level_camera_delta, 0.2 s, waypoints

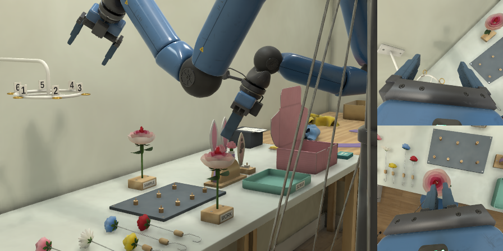R 106 275 1528, -45 88 11, 23 0 97, 16. L -267 51 1555, -51 72 47, 84 53 9, 94. Base. Camera 1296, 0 16 99, 100 0 0

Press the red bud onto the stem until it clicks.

R537485556501524500554 L500500500500501500500 B500500500
